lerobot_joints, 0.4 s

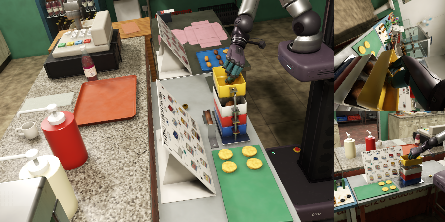R joints 57 41 78 131 67 2 -161, 439 176 240, 52 11 -85, 2 99 14, 0, tips 14 40 124, 22 52 125, 7 52 125, -10 43 56, -22 42 51. Torso joints 757. Base. Camera 688 1254 872, 1 -83 -56, -99 7 -13
{"j1.pos": 57.4, "j2.pos": 40.5, "j3.pos": 77.9, "j4.pos": 131.4, "j5.pos": 66.9, "j6.pos": 2.3, "j7.pos": -160.7, "grip.pos": 0, "thumb_x.pos": 13.6, "thumb_y.pos": 40.4, "thumb_z.pos": 123.8, "index_x.pos": 21.8, "index_y.pos": 52.2, "index_z.pos": 124.7, "middle_x.pos": 6.6, "middle_y.pos": 52.4, "middle_z.pos": 125.4, "ring_x.pos": -9.9, "ring_y.pos": 43.3, "ring_z.pos": 56.1, "little_x.pos": -21.8, "little_y.pos": 41.9, "little_z.pos": 51.0, "t1.pos": 757.0, "forward.pos": 0.0, "left.pos": 0.0, "turn_left.pos": 0.0}

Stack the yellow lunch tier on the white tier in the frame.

{"j1.pos": 57.0, "j2.pos": 48.4, "j3.pos": 79.3, "j4.pos": 132.0, "j5.pos": 63.0, "j6.pos": -4.7, "j7.pos": -161.2, "grip.pos": 0, "thumb_x.pos": 17.6, "thumb_y.pos": 71.5, "thumb_z.pos": 107.8, "index_x.pos": 20.1, "index_y.pos": 39.6, "index_z.pos": 118.7, "middle_x.pos": 4.6, "middle_y.pos": 33.6, "middle_z.pos": 113.5, "ring_x.pos": -10.2, "ring_y.pos": 42.8, "ring_z.pos": 55.6, "little_x.pos": -21.1, "little_y.pos": 41.1, "little_z.pos": 51.6, "t1.pos": 757.1, "forward.pos": 0.2, "left.pos": -0.2, "turn_left.pos": 0.0}
